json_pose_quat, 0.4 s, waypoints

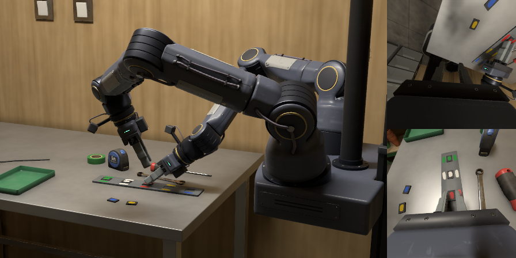R 588 -61 25, 75 15 -64, 12 -99 -9, 19. L 489 122 149, -38 -21 -90, 50 -87 0, 34. Camera -385 1531 665, 45 -86 -25, -89 -46 1
{"right": {"position": [0.588, -0.061, 0.025], "rotation": [0.069, -0.905, -0.035, -0.418], "gripper": 0.019}, "left": {"position": [0.489, 0.122, 0.149], "rotation": [0.055, 0.943, 0.250, -0.214], "gripper": 0.034}}

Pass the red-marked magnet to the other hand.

{"right": {"position": [0.589, -0.061, 0.023], "rotation": [0.046, -0.894, -0.047, -0.443], "gripper": 0.000}}
